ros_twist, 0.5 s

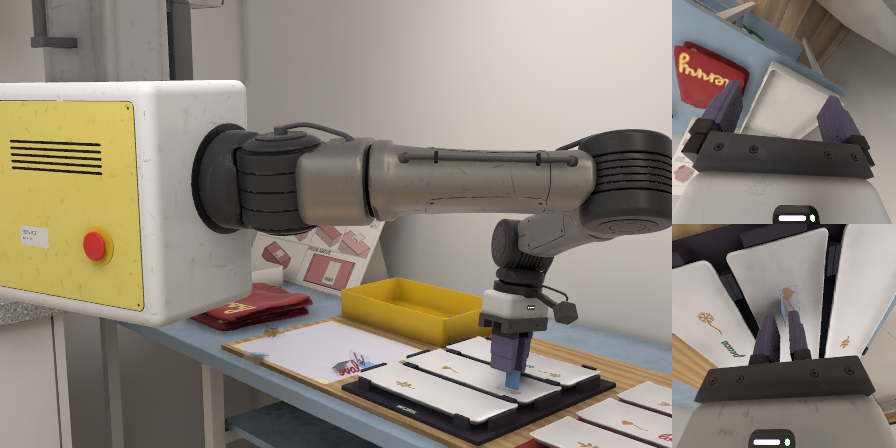R 393 -375 60, -15 5 -99, -94 30 16, 15. L 407 449 236, 0 0 -100, 0 100 0, 94. Base. Camera -752 -802 475, 83 53 -17, 53 -85 -1

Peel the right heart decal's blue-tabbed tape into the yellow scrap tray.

right_twist: {linear: {x: -0.007, y: 0.003, z: -0.026}, angular: {x: 0.00, y: 0.00, z: 0.00}}
right_gripper: {position: 0.000}
left_twist: {linear: {x: 0.000, y: 0.000, z: 0.000}, angular: {x: 0.00, y: 0.00, z: 0.00}}
left_gripper: {position: 0.094}
cmd_vel: {linear: {x: 0.000, y: 0.000}, angular: {z: 0.000}}
